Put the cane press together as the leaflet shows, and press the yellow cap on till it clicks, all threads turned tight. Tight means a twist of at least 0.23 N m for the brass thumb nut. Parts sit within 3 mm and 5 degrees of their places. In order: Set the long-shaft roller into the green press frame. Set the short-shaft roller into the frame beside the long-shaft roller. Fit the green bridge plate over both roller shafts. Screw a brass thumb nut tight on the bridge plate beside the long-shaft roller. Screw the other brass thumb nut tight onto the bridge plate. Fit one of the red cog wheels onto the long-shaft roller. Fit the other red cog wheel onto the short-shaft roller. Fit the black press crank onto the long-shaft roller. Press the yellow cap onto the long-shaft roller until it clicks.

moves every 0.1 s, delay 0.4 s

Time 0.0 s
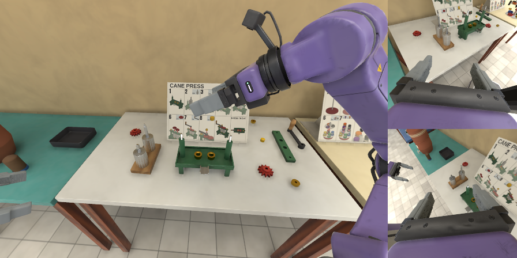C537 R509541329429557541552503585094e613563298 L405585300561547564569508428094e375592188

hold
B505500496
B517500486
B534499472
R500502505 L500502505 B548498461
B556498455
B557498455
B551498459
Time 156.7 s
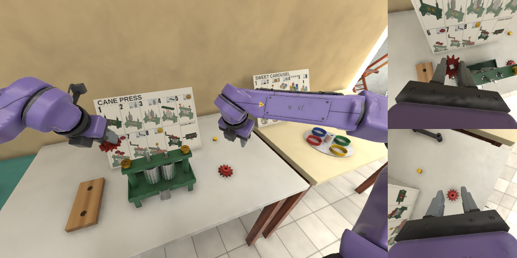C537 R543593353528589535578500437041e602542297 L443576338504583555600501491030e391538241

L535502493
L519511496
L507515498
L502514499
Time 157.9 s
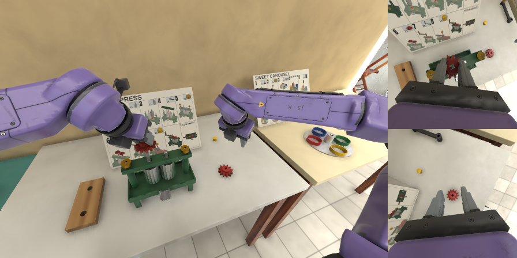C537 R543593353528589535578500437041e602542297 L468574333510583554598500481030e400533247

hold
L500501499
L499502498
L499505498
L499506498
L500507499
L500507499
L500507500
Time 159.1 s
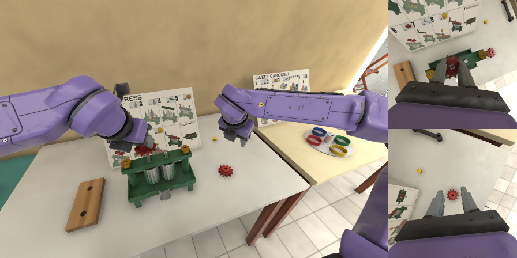C537 R543593353528589535578500437041e602542296 L468577332510583554598500481030e399534247

L500508500
L500507499
L500507499
L500507499
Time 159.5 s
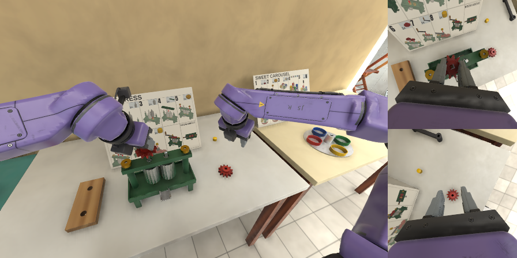C537 R543593353528589535578500437041e602542297 L468579332511583554598500481030e398534247

L500507500
L500507500
L500507500
L500507500
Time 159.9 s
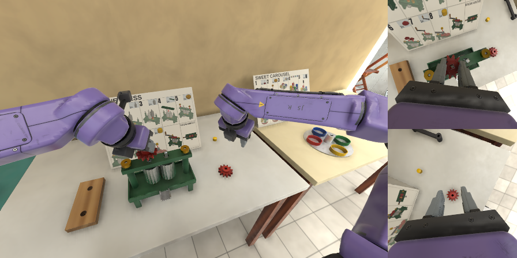C537 R543593353528589535578500437041e602542297 L468581332510583554598500481030e398535248

L500507499
L500507499
L500507499
L500507500
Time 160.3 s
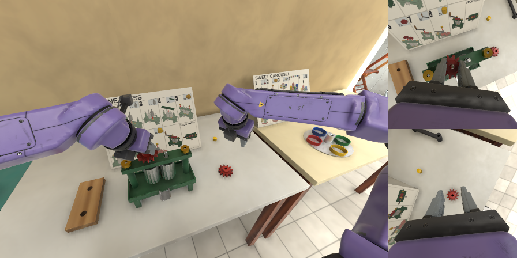C537 R543593353528589535578500437041e602542297 L468584332510583554598500481030e398535248

L500507500
L500507500
L500507500
hold
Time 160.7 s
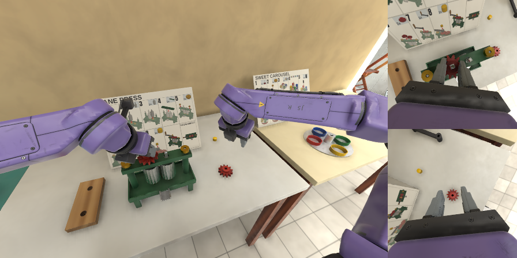C537 R543593353528589535578500437041e602542296 L468586332510583554598500481030e397536249

hold
L500501499
hold
hold
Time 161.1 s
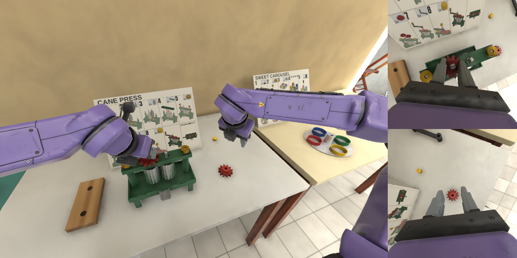C537 R543593353528589535578500437041e602542297 L468589332510583554598500481030e397537249

R500502500500496500500 L500502499500500500512
R499505500500491500500 L500500499
R497511501500484500500 L500491500
R495515502500479500500 L499478499
R494519502500475500500 L493466491
R493520502500473500505 L485462481
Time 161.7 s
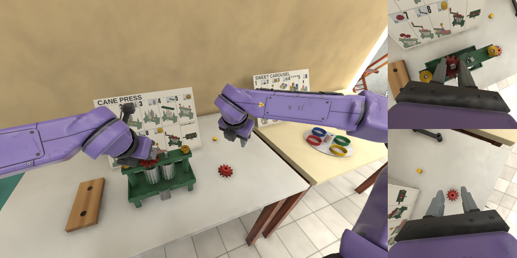C537 R543594353528589536579500438041e603542296 L468589332510583555598500481042e397537249

R492520502500473500500 L471473469
R491520502500472500504 L459489462499500501500
R492520502500472500500 L449506461497500501500
R492521501500472500504 L442517463495499501500
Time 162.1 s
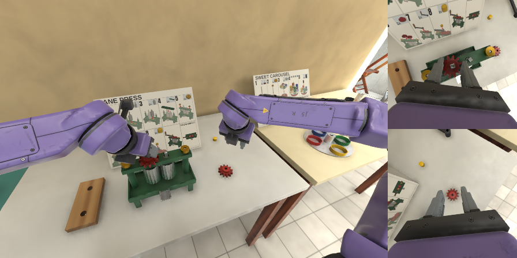C537 R541597353521589540588500453041e606545296 L467585332510583555598500481042e397536248

R493520501500473500500 L439523468494500501500
R494521500500473501504 L437526473494500501500
R495521500500473501500 L435527479494500501500
R496521500500473500505 L435527484494500501500
